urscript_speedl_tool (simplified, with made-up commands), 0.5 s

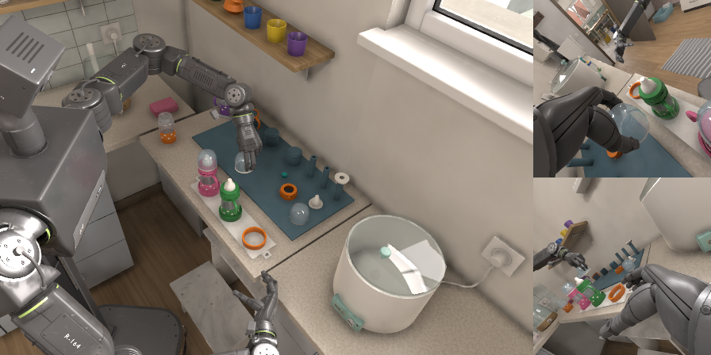R 8 938 526, -60 13 79, 79 0 61, 76, tips 13 -5 105, 18 83 105, 3 84 105, -10 84 102, -24 84 88. L -21 864 902, 0 100 1, -39 -1 92, 49, tips 13 -8 105, 20 -70 106, 5 -69 105, -8 -33 49, -18 -33 44. Base. Camera 1028, 4 72 69, 100 -5 0

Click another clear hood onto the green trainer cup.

right: speedl(in_tool([0.000, -0.001, 0.000, 0.00, 0.00, 0.00]), a=5)
right: rq_move(14)
right: set_thumb([0.000, 0.000, 0.000])
right: set_index([0.000, 0.000, 0.000])
right: set_middle([0.000, 0.000, 0.000])
right: set_ring([0.000, 0.000, 0.000])
right: set_little([0.000, 0.000, 0.000])
left: speedl(in_tool([0.102, -0.086, -0.041, 0.00, 0.00, 0.00]), a=5)
left: rq_move(146)
left: set_thumb([0.000, 0.000, 0.000])
left: set_index([0.000, 0.000, 0.000])
left: set_middle([0.000, 0.000, 0.000])
left: set_ring([0.000, -0.001, -0.003])
left: set_little([-0.001, -0.002, -0.002])
set_base([0.000, 0.000, 0.000])
